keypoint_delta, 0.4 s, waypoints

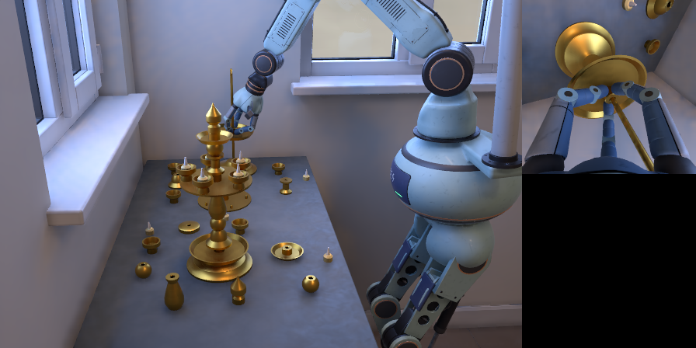R -85 508 1553, -42 88 21, -79 -47 39, 16, tips 0 -10 143, 12 6 145, -22 12 147. Base. Camera 648, 0 39 92, 100 1 0

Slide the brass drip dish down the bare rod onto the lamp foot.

R501569500488493505512507494t500502500i488501495m521491490 B500500500
